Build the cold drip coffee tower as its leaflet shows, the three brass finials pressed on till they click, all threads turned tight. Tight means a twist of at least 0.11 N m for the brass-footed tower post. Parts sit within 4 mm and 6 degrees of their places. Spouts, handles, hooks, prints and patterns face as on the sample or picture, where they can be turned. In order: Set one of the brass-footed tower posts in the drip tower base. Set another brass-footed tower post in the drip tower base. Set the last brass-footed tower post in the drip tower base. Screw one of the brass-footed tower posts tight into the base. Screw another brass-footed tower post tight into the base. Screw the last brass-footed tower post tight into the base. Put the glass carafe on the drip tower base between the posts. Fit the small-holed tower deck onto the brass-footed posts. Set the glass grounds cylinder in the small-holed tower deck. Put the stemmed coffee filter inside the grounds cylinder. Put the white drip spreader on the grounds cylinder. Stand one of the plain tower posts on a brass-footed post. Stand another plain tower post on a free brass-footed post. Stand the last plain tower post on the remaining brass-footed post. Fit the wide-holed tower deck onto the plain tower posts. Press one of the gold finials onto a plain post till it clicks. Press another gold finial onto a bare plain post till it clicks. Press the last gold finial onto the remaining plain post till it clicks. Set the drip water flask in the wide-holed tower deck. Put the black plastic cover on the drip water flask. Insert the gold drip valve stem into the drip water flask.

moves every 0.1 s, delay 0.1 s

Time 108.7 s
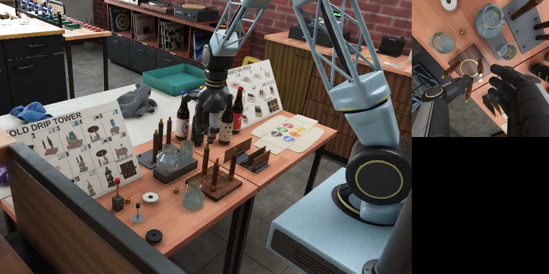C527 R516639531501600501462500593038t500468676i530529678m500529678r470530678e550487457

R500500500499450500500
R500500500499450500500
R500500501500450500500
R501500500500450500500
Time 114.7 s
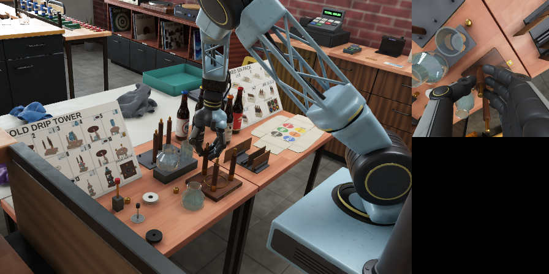C527 R516658531500600499600500495015t500481676i530513676m500519679r470512677e511515443

R501501499500544500500t500505498i500502500r500502500
R502501499500527500500
R501500499500511500500t500508497m500491497
Rt500511496i500498500m500490497r500498500
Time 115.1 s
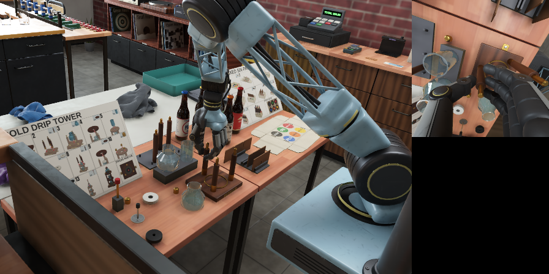C527 R516658531500600500589500455016t500480676i530515676m500519678r470514677e508519440

Rt500513495i500497499m500489496r500497499
Rt500510496m500492497r500498499
Rt500502499i500501500m500498499r500501500
R501499499t500499500i500503501m500501500r500503501
Rt500498500
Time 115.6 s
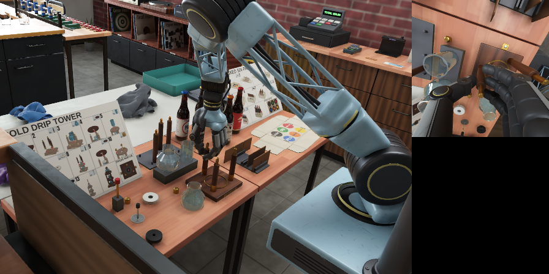C527 R516658531500600500589500455017t500480676i530513676m500520679r470512676e508519439

R501500499499495500500i500503500m500501500r500503500
R501500499500479500500t500499500i500503500m500501500e506494504
R500500500500462500500t500497500i500504500m500503500r500504500
R500499500500454500500t500496500i500504501m500503500r500505501
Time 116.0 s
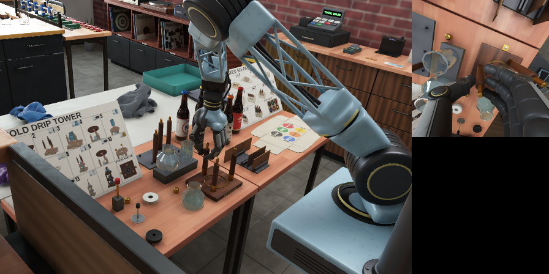C527 R516658531500600500596500473021t500478676i530516676m500521679r470515676e510516441

R500499500500452500500t500496499i500503500r500504500
R501500500500452500500t500498500i500503501r500504501e518484512
R500500500500452500500i500503501r500504501
R500500500500451500500i500503501
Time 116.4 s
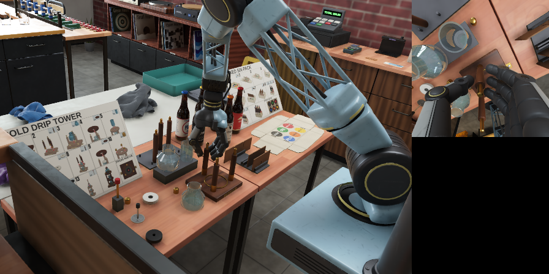C527 R516658531501600499592500540027t500474676i530520677m500524679r470520677e518509447

R500499500500449500500
R501499500500448500500i500502500r500502500e521485515
R500499500500448500500
R500500500500449500500
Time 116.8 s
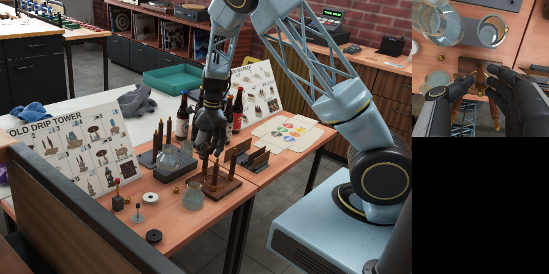C527 R516658531501600500533500595027t500474676i530523678m500524679r470523678e526503454

R500500500500449500500
R500500500500448500500e521490516
R500499500500448500500
R500499500499447500500
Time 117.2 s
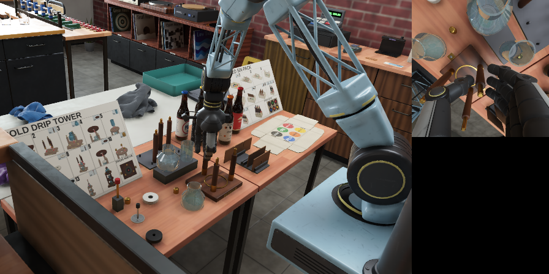C527 R516658531501600500469500595027t500474676i530523678m500524679r470524678e535499461

R500499500499446500500
R501500501500446500500e522494516
R501500500500446501500
R500500500500446500500
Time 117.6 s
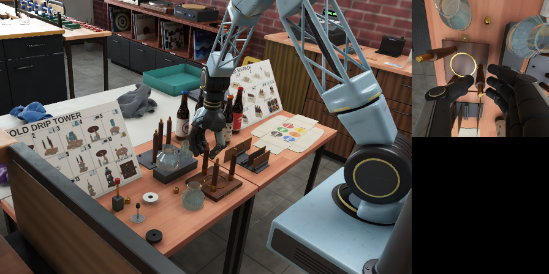C527 R516658531501600500411500546027t500474676i530523678m500524679r470524678e544496468

R500500500500445500500
R500500500500445500500e520497516
R500499500500444500500
R500499500500443500500
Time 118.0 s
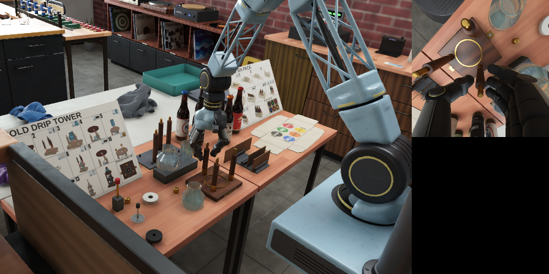C527 R516658531500600500405500469027t500474676i530523678m500524679r470524678e553494475

R500500500499443500500
R501500500499443500500e521501516
R501500500500443500500t500502500i500499500m500496499r500499500
R500500500500443500500t500505500i500496500m500494499r500496500
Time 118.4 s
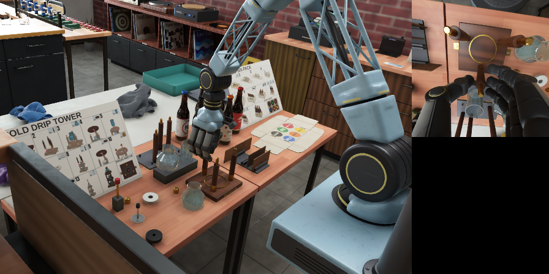C527 R516658531500600499458500409027t500474676i530523678m500524679r470524678e561494481

R500500500500449500500t500505500m500494500
R500500501500468501500t500505500i500496500m500495500r500496500
R500500500t500504500i500496500m500501500r500496500
Rt500501499i500501500m500498499r500501500
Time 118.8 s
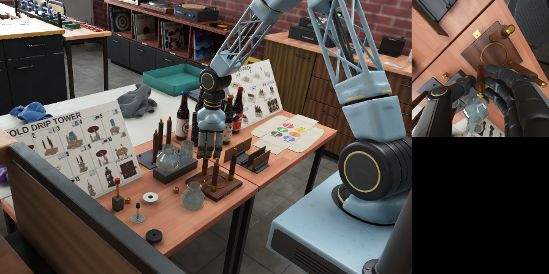C527 R516658531500600500516500401018t500479676i530519678m500520679r470520678e567495486

Rt500511495i500496498m500492497r500496498
R500500500500506500500t500520491i500492497m500486496r500491497
R500500499500525500500t500525488i500488496m500484494r500488496
R500499499499545500500t500525488m500482493
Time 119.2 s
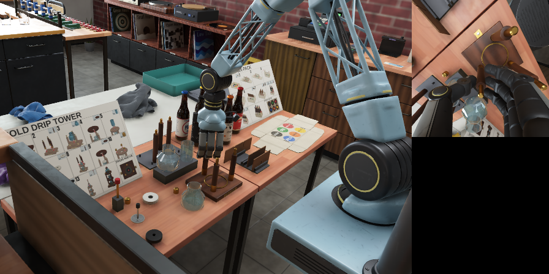C527 R516658531500600500510500400015t500482675i530514676m500520678r470514676e566495485

R500499498499556500500t500523489i500494498m500481493r500494498e476498482
R499499498500558499500t500520491i500498500m500482494r500498500
R499499498500558499500t500516493i500501501m500484495r500501501
R498499498500558500500t500513495i500503502m500486496r500504502
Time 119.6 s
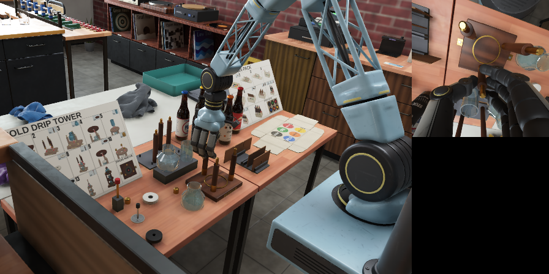C527 R516658531500600499437499422014t500484675i530507674m500521679r470507674e557494478

R498499499500558500500t500511496i500504502m500487497r500505502
R498500499501558499500t500508497i500505502m500488497r500505502
R498500500500557499500t500507497i500505501m500489497r500504501
R498500501500556500500t500505498i500505501m500491497r500504501e475504481
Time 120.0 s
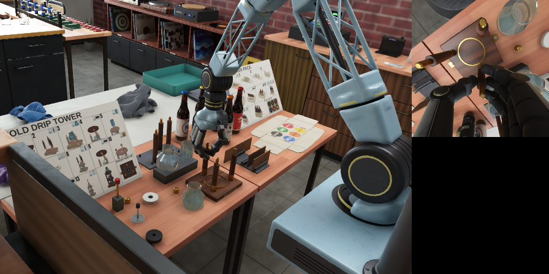C527 R516658531500600499400500502015t500482675i530512676m500520679r470512676e549495471

R499500501500555500500t500504499
R499500501501555499500t500506498m500490497
R499501501500555499500t500510496i500499499m500489496r500499499
R500500501500555500500i500498499
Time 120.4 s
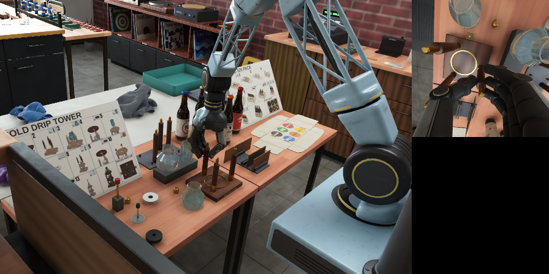C527 R516658531500600500424501565015t500481676i530515677m500520679r470515677e539497464

R500500501500555500500t500512495i500497499m500488496r500498499
R500500501500555500500t500513495r500498500e474511482
R500500502500554499500i500498500m500487496
R501500501500553499500
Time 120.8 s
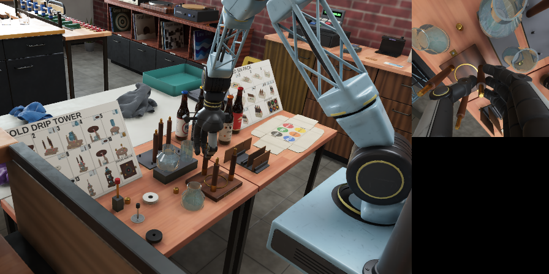C527 R516658531500600499491501600015t500482675i530512675m500520679r470513676e530501457

R501500502501553500500
R502501501501553500500t500511496m500488496
R502500501500553500500t500509497i500502501m500489497r500501501e476516483
R502501501499552500500t500508497m500490497r500502501
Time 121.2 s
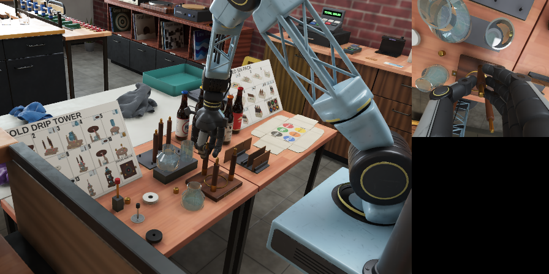C527 R516658531500600500569500573015t500481676i530512676m500519679r470512676e521506450

R502501500500550499500
R502501500500550499500t500507497i500502500m500491497r500502500
R501501500500550500500t500507498e479519485
R502501500500550500500
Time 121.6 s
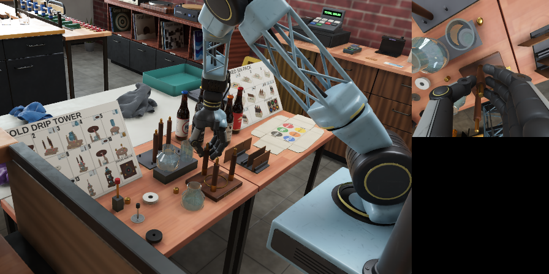C527 R516658531500600499598500519015t500481676i530514676m500519679r470514677e513513444

R502501499500549500500t500509497m500490497
R501501499500541500500t500511496i500499500r500499500
R501501499500524500500
Rm500490496
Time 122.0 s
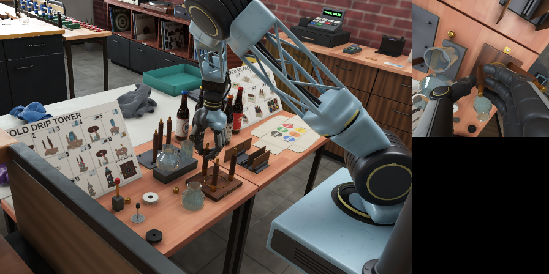C527 R516658531500600500590500456015t500481676i530514676m500519679r470514676e508519439

Rt500509496
Rt500509497
Rt500505498m500494498
R501500499t500501500m500499500
R501499499t500499500i500501500m500501500r500501500
hold
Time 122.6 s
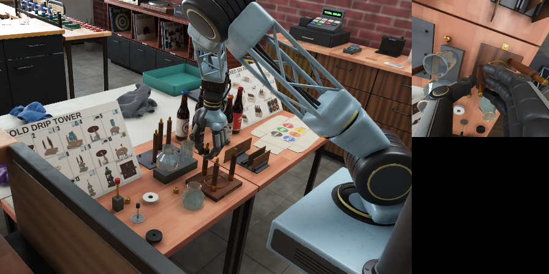C527 R516658531500600500590500456017t500480676i530513676m500520679r470514676e508519439

R501500499499493500500t500499500i500502500m500501500r500502500e500501501
R501501499499475500500i500502500m500501500r500502500
R500501500500460500500t500496499i500505500m500504500r500505500
R500499500500453500500t500495500i500506501r500506501
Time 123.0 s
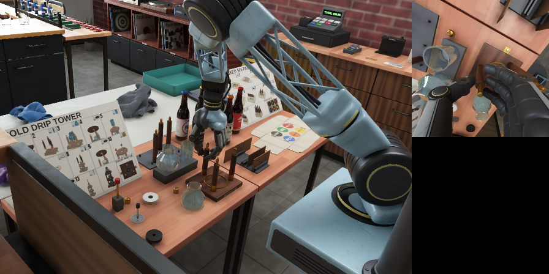C527 R516658531500600499599500485021t500478676i530516676m500522679r470516676e510516442

R500499500500452500500t500495499i500506501m500503499r500506501
R500500500500452500500t500498500i500505501m500501499r500505501e517484512
R501500501500452500500
R500499500500451500500i500502501
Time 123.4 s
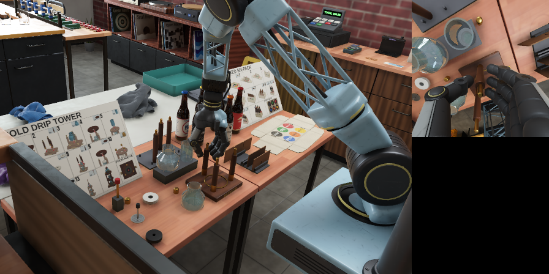C527 R516658531501600499581500559027t500474676i530523677m500524678r470523677e518509447

R500499500500449500500
R501499500500448500500e521485515
R500500500500448501500
R500500500500449501500
